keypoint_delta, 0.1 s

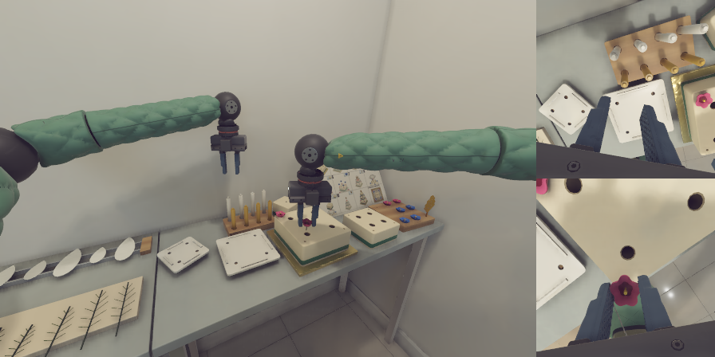R 113 320 499, 1 100 1, 100 -1 0, 28. L -129 215 660, 0 100 0, 100 0 -9, 34. Base. Head 4 20. Camera 467, 0 35 94, 100 0 0

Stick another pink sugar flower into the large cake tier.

R495507496503501499494501499 L500500500500500500500500500 B500500500
